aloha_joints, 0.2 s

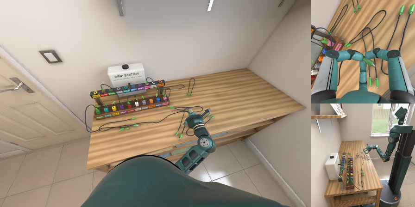R joints 67 5 117 70 -67 112, 412 -332 123, 70 -26 -67, -71 -12 -70, 8, tips 0 -10 133, 12 7 137, -12 7 137. Torso joints 638. Base. Camera 104 -18 708, 62 -15 -77, -24 -97 0
[1.167, 0.093, 2.046, 1.214, -1.175, 1.957, 0.06, 0.000, -0.010, 0.133, 0.012, 0.007, 0.137, -0.012, 0.007, 0.137, 0.638, 0.000, 0.000, 0.000]

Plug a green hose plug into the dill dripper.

[1.218, 0.177, 1.890, 1.330, -1.116, 1.845, 0.00, 0.000, -0.003, 0.128, -0.007, -0.004, 0.122, 0.008, -0.005, 0.121, 0.638, 0.000, 0.000, 0.000]
